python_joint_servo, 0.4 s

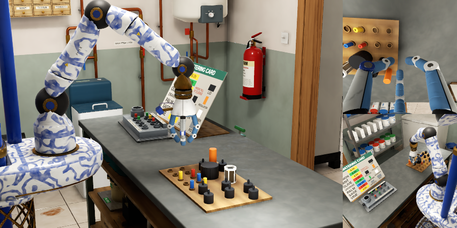R joints 19 25 -9 105 6 51 -93, 461 -191 103, 0 1 -100, 47 88 1, 29, tips 0 -22 146, 20 11 146, -20 11 147. Torso joints 540. Base. Camera -233 -1672 620, 39 89 -25, 91 -41 -2
arm.servo_j([0.325, 0.432, -0.159, 1.830, 0.102, 0.894, -1.620])
arm.gripper.move(0.029)
arm.move_thumb(0.000, -0.022, 0.146)
arm.move_index(0.020, 0.011, 0.146)
arm.move_middle(-0.020, 0.011, 0.147)
torso.move(0.540)
base.move(0.000, 0.000, 0.000)

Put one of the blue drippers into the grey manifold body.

arm.servo_j([0.512, 0.572, -0.219, 1.659, 0.158, 0.928, -1.651])
